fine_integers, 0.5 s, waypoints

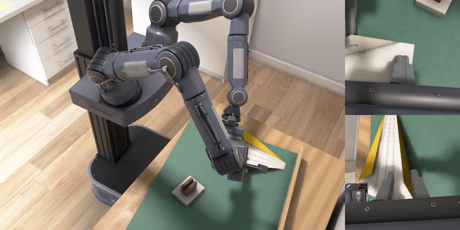R 591 -179 67, 14 62 -77, 27 -77 -57, 30. L 500 -162 31, 11 -67 -74, -99 -17 0, 0. Base. Camera 687 -889 1039, -32 60 -74, 87 49 1
59056,-17851,6654,-24583,-2841,-2899,3000,49956,-16155,3069,19518,-16510,7597,0,0,0,0

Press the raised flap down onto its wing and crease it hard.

62056,-12405,4980,-24570,-2843,-2900,3000,49945,-16208,2326,19589,-16530,7527,0,-3,1,-1
